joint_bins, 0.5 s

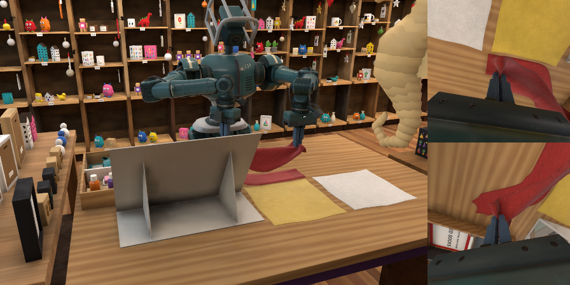R joints 88 41 -81 99 -90 98 -66, 471 -180 144, -1 -1 -100, 83 56 -1, 4. L joints 91 5 -85 45 -92 94 39, 601 57 140, -1 -1 -100, -2 -100 1, 4. Torso joints 303. Base. Camera 1632 -603 560, -90 29 -33, 31 95 -1

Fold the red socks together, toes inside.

128 128 128 128 128 128 128 15 128 128 128 127 128 128 127 0 128 129 103 127
